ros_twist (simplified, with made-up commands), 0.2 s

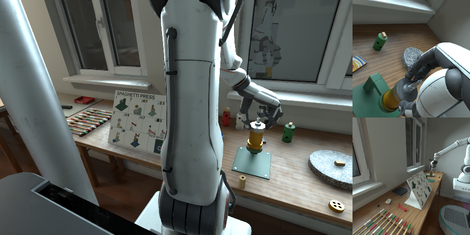R 540 -75 1010, 3 -5 -100, 48 -87 6, 49, tips 21 32 176, 34 104 178, 9 101 177, -14 61 80, -31 59 72. Base. Camera -169 -95 1397, 78 42 -46, 44 -90 -7

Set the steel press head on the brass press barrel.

twist: {linear: {x: 0.001, y: 0.002, z: -0.001}, angular: {x: -0.02, y: 0.01, z: -1.79}}
gripper: {position: 0.034}
thumb: {thumb_x: -0.003, thumb_y: -0.007, thumb_z: 0.005}
index: {index_x: 0.000, index_y: 0.000, index_z: 0.000}
middle: {middle_x: 0.000, middle_y: 0.000, middle_z: 0.000}
ring: {ring_x: 0.000, ring_y: 0.000, ring_z: 0.000}
little: {little_x: 0.000, little_y: 0.000, little_z: 0.000}
cmd_vel: {linear: {x: 0.000, y: 0.000}, angular: {z: 0.00}}
